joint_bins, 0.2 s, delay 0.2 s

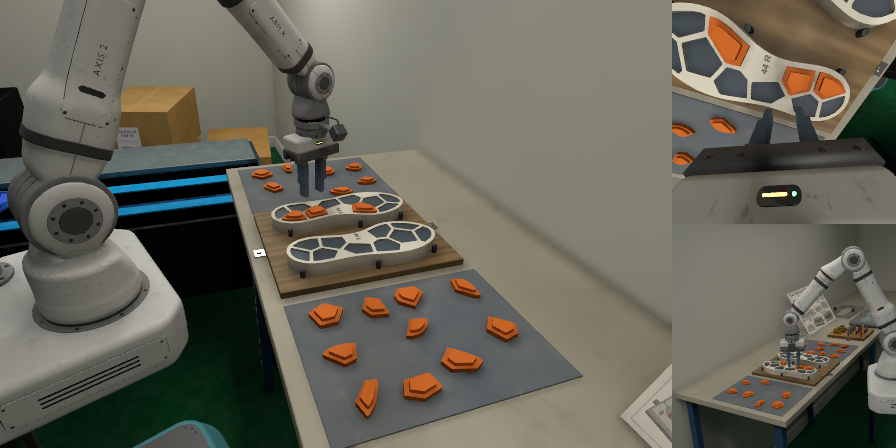R joints -5 20 118 0 43 -90, 507 36 62, 0 0 -100, -100 -9 0, 32. Torso joints 464. Base. Camera 27 -656 456, 54 68 -50, 79 -61 2

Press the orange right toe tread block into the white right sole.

123 147 101 129 134 87 74 128 128 128 128
